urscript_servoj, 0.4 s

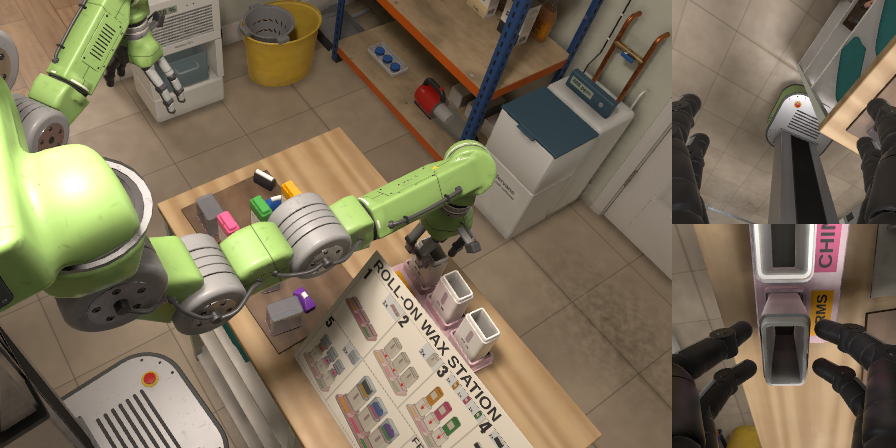R joints 8 37 39 18 141 115 -34, 655 -277 123, -1 -1 -100, -98 20 1, 49, tips 19 -32 147, 18 32 146, -18 33 146, -18 -32 146. L joints 26 -39 96 59 111 158 -159, 392 347 195, 0 0 -100, 42 -91 0, 126, tips 18 74 147, 18 -74 147, -18 -74 147, -18 74 147. Torso joints 808. Base. Camera 14 -590 1133, 42 38 -82, 77 -63 10
servoj([0.1341, 0.6421, 0.6774, 0.3164, 2.4657, 2.0108, -0.5991]) # right
rq_move(157) # right
set_thumb([0.019, -0.032, 0.147]) # right
set_index([0.018, 0.032, 0.146]) # right
set_middle([-0.018, 0.033, 0.146]) # right
set_ring([-0.018, -0.032, 0.146]) # right
servoj([0.4507, -0.6865, 1.6839, 1.0374, 1.9434, 2.7556, -2.7809]) # left
rq_move(0) # left
set_thumb([0.018, 0.074, 0.147]) # left
set_index([0.018, -0.074, 0.147]) # left
set_middle([-0.018, -0.074, 0.147]) # left
set_ring([-0.018, 0.074, 0.147]) # left
set_torso([0.808])
set_base([0.000, 0.000, 0.0000])

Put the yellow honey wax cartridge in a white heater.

servoj([0.0855, 0.5106, 0.9250, 0.3212, 2.3607, 2.1927, -0.6735]) # right
rq_move(175) # right
set_thumb([0.019, -0.027, 0.147]) # right
set_index([0.018, 0.028, 0.146]) # right
set_middle([-0.018, 0.028, 0.146]) # right
set_ring([-0.018, -0.028, 0.146]) # right
servoj([0.4521, -0.6879, 1.6845, 1.0384, 1.9441, 2.7555, -2.7821]) # left
